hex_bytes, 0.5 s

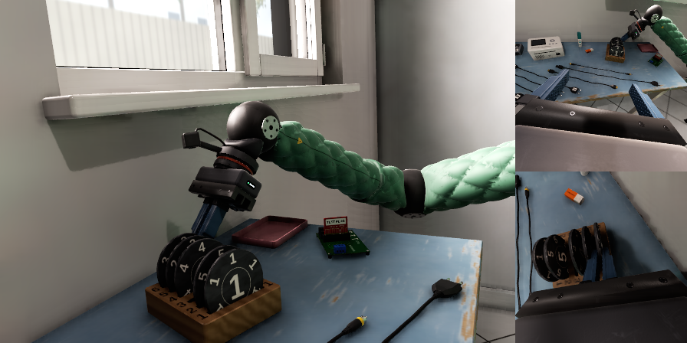R -106 211 588, -46 77 -45, -68 3 74, 6. L 179 29 138, -66 40 63, 72 10 69, 110. Camera 292, -1 18 98, 100 7 0

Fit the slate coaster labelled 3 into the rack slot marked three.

85F80179A800800800FEF8007FF7FF800800800000
